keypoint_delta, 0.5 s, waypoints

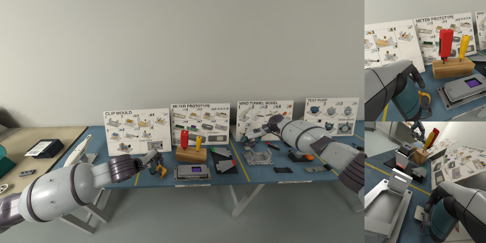R 469 683 596, -8 100 1, -99 -8 15, 0, tips 24 46 132, 28 69 135, 8 54 88. L -112 600 371, 43 90 2, 4 0 -100, 12, tips 24 -35 133, 26 -81 136, 9 -54 93. Base. Camera 688, 0 61 79, 100 0 0

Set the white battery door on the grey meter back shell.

R498477500501500500501500500t501505499i500496499m500500493 L500500500500500495500500504t500500500i500499500m499500500 B500500500
